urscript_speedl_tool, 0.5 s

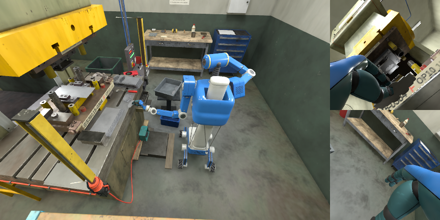R 640 821 1573, 0 100 0, 11 0 99, 96, tips 15 -12 123, 21 106 124, 4 106 125. L -328 958 1081, -98 18 11, 18 98 -2, 0, tips 16 -41 124, 21 -51 125, 6 -52 125. Base. Camera 1336, 0 70 72, 100 0 0

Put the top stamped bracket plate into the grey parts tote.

speedl(in_tool([-0.001, 0.000, 0.000, 0.00, 0.00, 0.00]), a=5) # right
rq_move(0) # right
set_thumb([0.000, 0.000, 0.000]) # right
set_index([0.000, 0.000, 0.000]) # right
set_middle([0.000, 0.000, 0.000]) # right
speedl(in_tool([-0.001, -0.015, -0.027, 0.00, 0.00, 0.00]), a=5) # left
rq_move(255) # left
set_thumb([0.000, 0.000, 0.000]) # left
set_index([0.000, 0.000, 0.000]) # left
set_middle([0.000, 0.000, 0.000]) # left
set_base([0.000, 0.000, 0.000])
